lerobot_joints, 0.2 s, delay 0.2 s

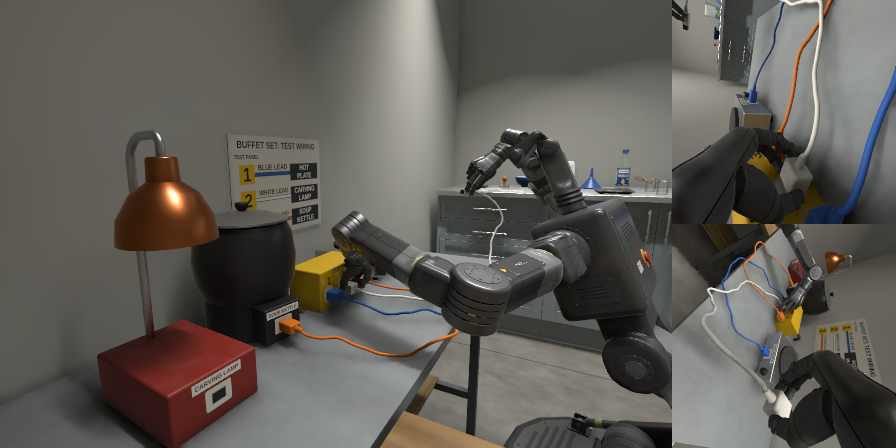R joints 137 51 -58 112 111 -82 -27, 475 -137 264, 55 -1 -84, 1 100 0, 24, tips 15 27 124, 23 66 125, 7 66 125, -10 43 56, -22 42 51. L joints 87 87 -49 95 122 -68 -96, 557 431 52, 59 4 -81, -2 100 4, 29, tips 21 -25 124, 36 -71 125, 9 -68 124, -10 -43 56, -22 -42 51. Torso joints 51. Base. Camera -82 1124 379, 69 -70 -17, -72 -70 -2
{"right_j1.pos": 137.1, "right_j2.pos": 51.2, "right_j3.pos": -58.4, "right_j4.pos": 112.4, "right_j5.pos": 110.7, "right_j6.pos": -81.9, "right_j7.pos": -27.1, "right_grip.pos": 25, "right_thumb_x.pos": 14.6, "right_thumb_y.pos": 27.2, "right_thumb_z.pos": 124.1, "right_index_x.pos": 23.0, "right_index_y.pos": 65.9, "right_index_z.pos": 125.0, "right_middle_x.pos": 6.5, "right_middle_y.pos": 65.9, "right_middle_z.pos": 124.8, "right_ring_x.pos": -10.2, "right_ring_y.pos": 43.0, "right_ring_z.pos": 56.0, "right_little_x.pos": -22.1, "right_little_y.pos": 41.8, "right_little_z.pos": 50.6, "left_j1.pos": 87.3, "left_j2.pos": 86.7, "left_j3.pos": -49.2, "left_j4.pos": 95.3, "left_j5.pos": 122.1, "left_j6.pos": -68.0, "left_j7.pos": -96.2, "left_grip.pos": 31, "left_thumb_x.pos": 21.0, "left_thumb_y.pos": -25.3, "left_thumb_z.pos": 124.1, "left_index_x.pos": 36.2, "left_index_y.pos": -71.3, "left_index_z.pos": 124.8, "left_middle_x.pos": 8.7, "left_middle_y.pos": -68.2, "left_middle_z.pos": 124.0, "left_ring_x.pos": -9.8, "left_ring_y.pos": -42.8, "left_ring_z.pos": 56.0, "left_little_x.pos": -22.1, "left_little_y.pos": -42.3, "left_little_z.pos": 50.6, "t1.pos": 51.1, "forward.pos": 0.0, "left.pos": 0.0, "turn_left.pos": 0.0}

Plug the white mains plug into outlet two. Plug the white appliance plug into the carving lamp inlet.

{"right_j1.pos": 137.2, "right_j2.pos": 51.1, "right_j3.pos": -58.4, "right_j4.pos": 112.2, "right_j5.pos": 110.7, "right_j6.pos": -82.0, "right_j7.pos": -27.2, "right_grip.pos": 9, "right_thumb_x.pos": 19.1, "right_thumb_y.pos": 64.9, "right_thumb_z.pos": 107.3, "right_index_x.pos": 20.9, "right_index_y.pos": 47.4, "right_index_z.pos": 118.1, "right_middle_x.pos": 5.5, "right_middle_y.pos": 48.5, "right_middle_z.pos": 117.6, "right_ring_x.pos": -10.6, "right_ring_y.pos": 42.4, "right_ring_z.pos": 55.8, "right_little_x.pos": -21.7, "right_little_y.pos": 41.8, "right_little_z.pos": 50.4, "left_j1.pos": 87.4, "left_j2.pos": 84.8, "left_j3.pos": -48.5, "left_j4.pos": 92.7, "left_j5.pos": 120.8, "left_j6.pos": -69.5, "left_j7.pos": -98.2, "left_grip.pos": 15, "left_thumb_x.pos": 22.6, "left_thumb_y.pos": -77.2, "left_thumb_z.pos": 93.4, "left_index_x.pos": 20.6, "left_index_y.pos": -40.6, "left_index_z.pos": 113.8, "left_middle_x.pos": 5.2, "left_middle_y.pos": -43.8, "left_middle_z.pos": 112.5, "left_ring_x.pos": -10.0, "left_ring_y.pos": -42.1, "left_ring_z.pos": 55.6, "left_little_x.pos": -21.8, "left_little_y.pos": -42.3, "left_little_z.pos": 50.4, "t1.pos": 50.8, "forward.pos": -0.1, "left.pos": 0.0, "turn_left.pos": 0.0}
